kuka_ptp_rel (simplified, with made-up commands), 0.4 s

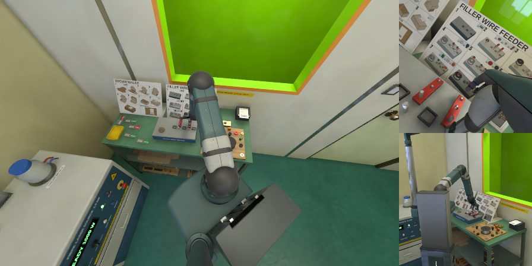R joints 22 58 103 -20 18, 606 -195 960, 12 16 -98, 80 -60 0, 58, tips 16 -4 124, 15 94 126, 6 44 65. Torso joints 857. Base. Head -35 56. Camera -2 132 1797, 46 -32 -83, -57 -82 0

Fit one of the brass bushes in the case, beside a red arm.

PTP_REL {A1 0.40, A2 -3.84, A3 4.40, A4 -0.85, A5 -1.75}
GRIP(40.0)
SET_thumb({thumb_x -0.3, thumb_y 13.3, thumb_z -0.1})
SET_index({index_x 0.2, index_y -11.1, index_z 0.0})
SET_middle({middle_x 0.0, middle_y -0.3, middle_z 6.6})
